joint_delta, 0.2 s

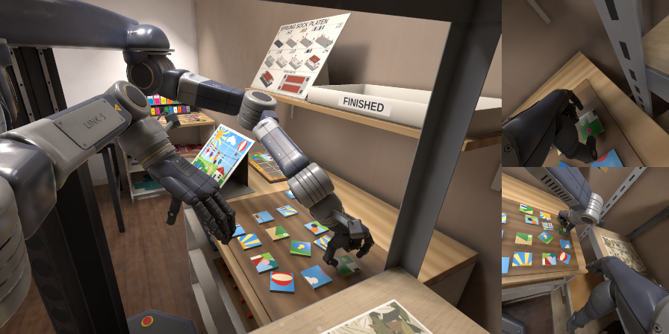R joints 32 77 -96 136 40 -103 98, 343 -81 174, 0 0 -100, 100 0 0, 96, tips 15 -12 123, 21 106 124, 4 106 125, -13 107 122, -28 104 102. L joints 4 72 -99 52 42 -74 99, 632 67 29, 0 0 -100, -81 -59 0, 36, tips 16 -11 112, 15 -82 113, 6 -44 74, -10 -40 66, -21 -39 59. Torso joints 624. Base. Camera 535 -444 458, -23 89 -39, 97 26 1

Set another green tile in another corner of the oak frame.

L496492500489496506501501t500500500i500500500m500500500r500500500l500500500 B500500500
